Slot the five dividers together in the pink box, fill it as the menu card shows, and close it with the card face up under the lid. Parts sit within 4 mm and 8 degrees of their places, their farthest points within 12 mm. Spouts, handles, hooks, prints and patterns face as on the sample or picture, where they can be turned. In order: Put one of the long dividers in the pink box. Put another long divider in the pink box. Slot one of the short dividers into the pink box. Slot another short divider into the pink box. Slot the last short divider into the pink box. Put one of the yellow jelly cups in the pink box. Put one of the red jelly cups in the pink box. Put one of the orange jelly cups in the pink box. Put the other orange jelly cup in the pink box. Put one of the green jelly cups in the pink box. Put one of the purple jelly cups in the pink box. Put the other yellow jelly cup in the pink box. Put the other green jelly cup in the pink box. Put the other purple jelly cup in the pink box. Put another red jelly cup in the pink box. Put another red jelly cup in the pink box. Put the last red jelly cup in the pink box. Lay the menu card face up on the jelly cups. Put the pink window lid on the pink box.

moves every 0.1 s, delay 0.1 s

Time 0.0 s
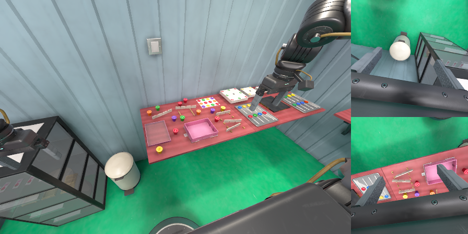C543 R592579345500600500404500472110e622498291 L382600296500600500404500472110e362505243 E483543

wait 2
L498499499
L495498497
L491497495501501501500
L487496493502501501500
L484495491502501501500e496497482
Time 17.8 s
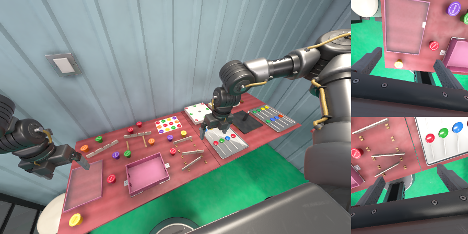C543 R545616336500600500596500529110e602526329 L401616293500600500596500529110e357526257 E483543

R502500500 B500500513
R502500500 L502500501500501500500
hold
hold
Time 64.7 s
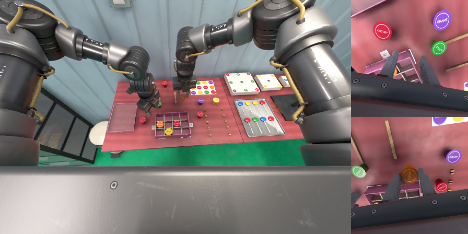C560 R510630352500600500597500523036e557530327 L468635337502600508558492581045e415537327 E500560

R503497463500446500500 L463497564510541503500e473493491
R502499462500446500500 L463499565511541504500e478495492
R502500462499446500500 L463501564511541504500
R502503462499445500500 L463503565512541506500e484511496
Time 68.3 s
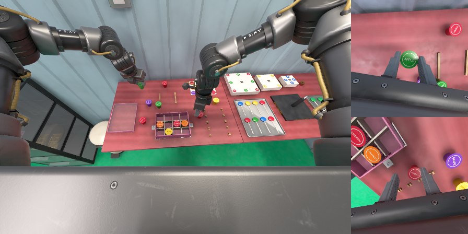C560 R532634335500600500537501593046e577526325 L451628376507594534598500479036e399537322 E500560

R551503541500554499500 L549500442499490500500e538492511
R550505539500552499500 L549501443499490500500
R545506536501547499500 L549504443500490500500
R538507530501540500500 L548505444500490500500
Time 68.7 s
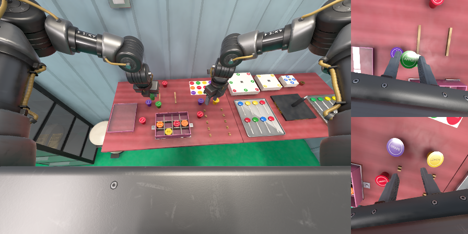C560 R551635351500600499589501545046e593531323 L470628353503594535600500492036e412533326 E500560

R527506521501528500500 L545507448499491500500e570494505
R517504514501518500500 L539507454499492500500e570489499
R507502506 L528505466500494500500
R502500502500503499500 L516504478500496500500
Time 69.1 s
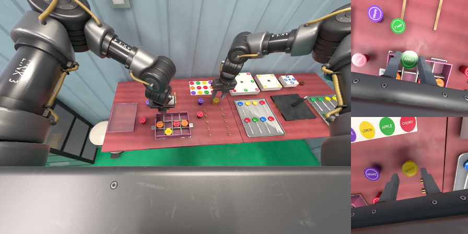C560 R561637359499600500599501510046e599536321 L486631334499594535600500504036e438531328 E500560

L507502490
L502501497499499500500
R499500500 L500500500
hold
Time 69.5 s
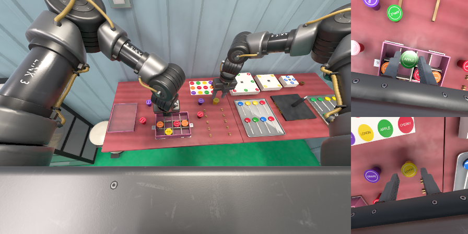C560 R562637359500600500600500509046e599536322 L489631330498594534600500507036e447531327 E500560

hold
R500505499500499500500 L500509500
R499511499500498500500 L500518500
R499514500 L500523500
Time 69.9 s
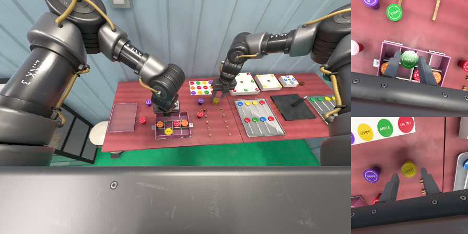C560 R562638359500600500600500510046e599537322 L489633330498594534600500507036e447532328 E500560

R500513500 L500521500
R500510500 L500517499
R500507499501500500497 L500512499500500500505
L500506500
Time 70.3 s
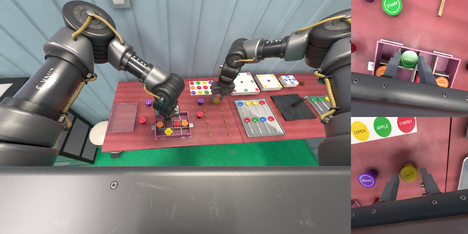C560 R561643359500600500599500511046e598540322 L489641330497594534600500507036e448540328 E500560

R500501500
R500500500500500501497
hold
R500500500500500500497
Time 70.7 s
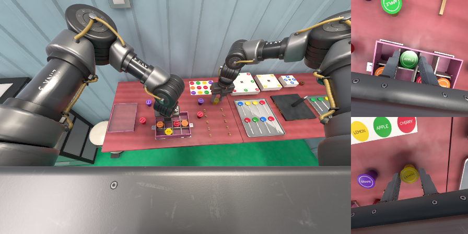C560 R562644359500600500599500511040e599541322 L489642330497594534600500507041e448541328 E500560

hold
hold
R500499500
R500493499 L500497500
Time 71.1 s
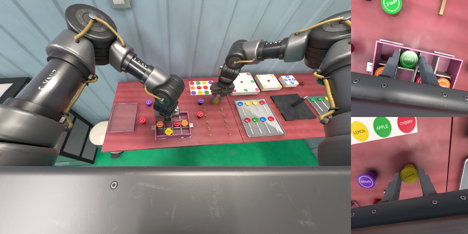C560 R562644359500600500599500511037e599541322 L489642330497594534600500507041e448541328 E500560

R500486499 L499494500
R497478498 L495489504498503501500
R492473496500501500500 L488485510496508502504
R479471491500503500500 L476484520492515504500
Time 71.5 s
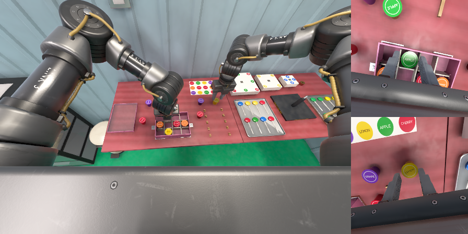C560 R561638358500600501599500511037e599538322 L488639331497595533600501504041e446539328 E500560

R466474484499505500500e485482502 L465486528488521505500e446482499
R451482477499507500500e474487507 L457492536485526505500e441487496
R442489473500508500500 L453498540484529504500e448494495
R436495469500509500500 L455503538485529502500e461500495
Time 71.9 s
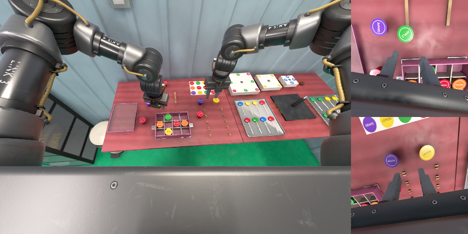C560 R546629352500600500600500503037e594531323 L475635343498599517596506474045e428533328 E500560

R435499469500509500500 L461506532487525501500e476501496
R435502468499509500500 L473507522491518500500
R436504469500509500500 L483505514495512500500
R440506470500509500500 L492503507
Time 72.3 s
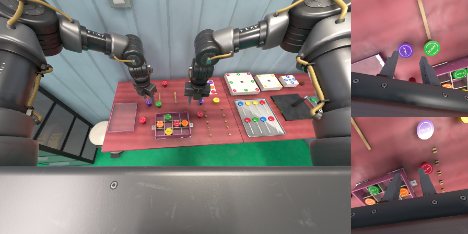C560 R521628339500600500600500491037e577531327 L461637354500600501584500446045e417533327 E500560

R449507475500508500500
R463506482500506501500
R477505489
R489502495
